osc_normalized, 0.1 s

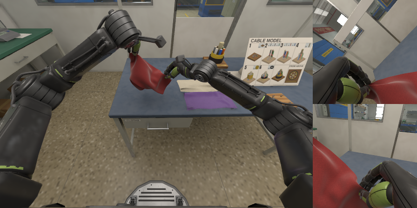R 611 -51 970, 20 59 -78, 97 -1 25, 0, tips 16 43 122, 21 58 125, 5 58 124, -12 54 122, -28 54 109. L 605 93 1096, 42 17 -89, -91 10 -41, 0, tips 15 -44 122, 21 -57 125, 4 -57 125, -13 -52 121, -27 -54 109. Base. Head 0 48. Camera 102 0 1319, 67 0 -74, 0 -100 0

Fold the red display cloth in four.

[-0.009, 0.024, -0.004, 0.060, 0.008, 0.000, 1.00, 0.000, 0.000, 0.000, 0.000, 0.000, 0.000, 0.000, 0.000, 0.000, 0.000, 0.000, 0.000, 0.000, 0.000, 0.000, -0.004, -0.017, 0.033, 0.018, -0.013, -0.008, 1.00, 0.000, 0.000, 0.000, 0.000, 0.000, 0.000, 0.000, 0.000, 0.000, 0.000, 0.000, 0.000, 0.000, 0.000, 0.000, 0.000, 0.000, 0.000, 0.000, 0.000]
